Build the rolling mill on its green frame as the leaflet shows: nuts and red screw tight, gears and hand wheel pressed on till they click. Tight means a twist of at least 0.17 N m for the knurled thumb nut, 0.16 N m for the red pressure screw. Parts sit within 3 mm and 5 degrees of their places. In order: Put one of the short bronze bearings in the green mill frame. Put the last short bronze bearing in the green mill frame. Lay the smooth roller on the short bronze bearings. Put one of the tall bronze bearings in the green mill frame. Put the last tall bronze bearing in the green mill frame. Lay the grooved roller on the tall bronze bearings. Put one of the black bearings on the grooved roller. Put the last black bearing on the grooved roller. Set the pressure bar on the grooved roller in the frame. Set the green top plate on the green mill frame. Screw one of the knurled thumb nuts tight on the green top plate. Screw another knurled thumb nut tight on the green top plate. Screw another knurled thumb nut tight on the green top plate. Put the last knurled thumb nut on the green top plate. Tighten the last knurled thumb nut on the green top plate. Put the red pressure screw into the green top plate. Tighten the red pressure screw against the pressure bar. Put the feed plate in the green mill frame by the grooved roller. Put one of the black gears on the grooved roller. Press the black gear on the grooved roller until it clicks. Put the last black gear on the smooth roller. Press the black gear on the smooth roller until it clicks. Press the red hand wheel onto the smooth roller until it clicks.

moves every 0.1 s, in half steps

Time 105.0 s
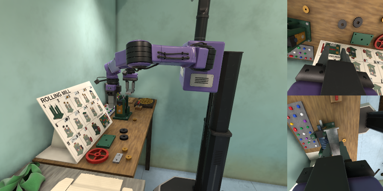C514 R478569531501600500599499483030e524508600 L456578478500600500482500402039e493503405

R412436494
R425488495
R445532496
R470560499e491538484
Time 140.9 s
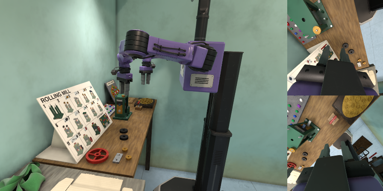C514 R505558557500600500575501567040e557501622 L471565494499600501570501428036e490493416

L524552361499450498500e540510379
L525562363499450498500e547518385
L525566363499450498500e555526383
L523566364499450498500e561532389
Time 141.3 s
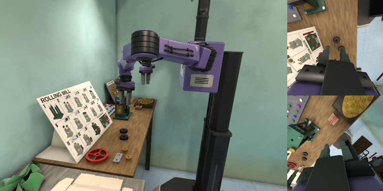C514 R504558557500600499575501567040e557501622 L474574473499600501586501450036e497495397

L523566364499450498500
L524566366499450498500
L524566366497452499500
L525566367499452498503
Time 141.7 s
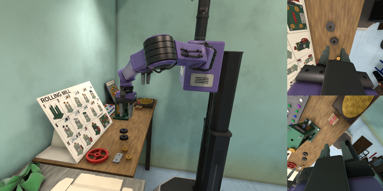C514 R504558557500600500575501567040e557500622 L477583454499600501596501471036e508500381

L524566366499452498500e593534420
L522566366499452498500e599532428
L521566369497452499500e597532440
L521568380497456499500
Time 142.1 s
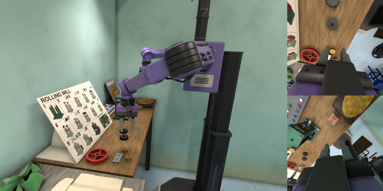C514 R505558557500600500575501567040e557500622 L481595431500600501600500500039e523505369

L516568410497468499500
L509564442498480501500
L504544473
hold
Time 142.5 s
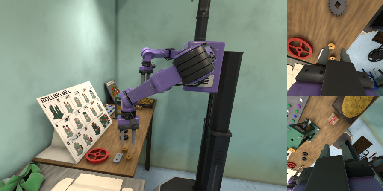C514 R504558557500600500575500567040e557500622 L483604422500600500599500512039e530508366

hold
L502502499
hold
hold
hold
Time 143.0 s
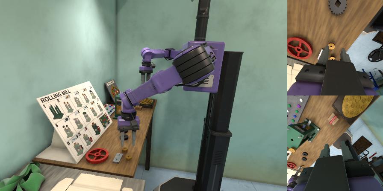C514 R504558557500600500575500567040e557500622 L483605421500600500599500512039e530508366

hold
hold
L499500503
hold
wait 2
